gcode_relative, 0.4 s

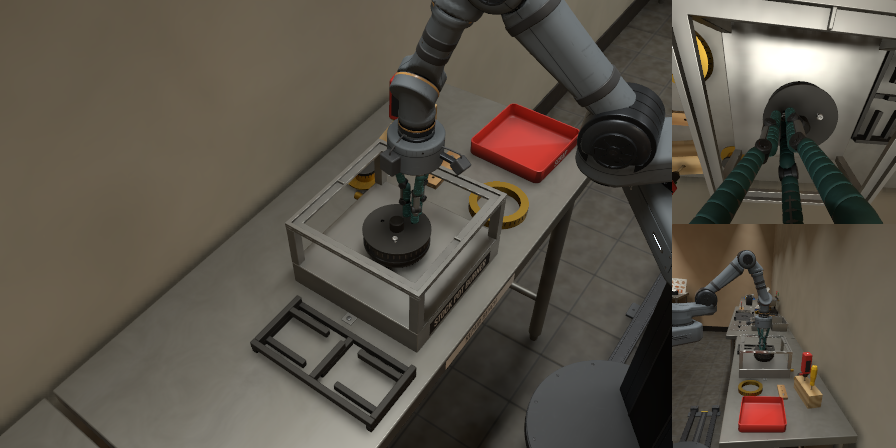R 500 -136 145, 1 0 -100, -14 99 -1, 10. Base. Camera 609 791 1087, 3 -69 -72, -100 3 -7

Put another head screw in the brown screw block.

G91 G1 X0.4 Y-0.2 Z1.3 A0.0 B0.0 C0.0 S0.0
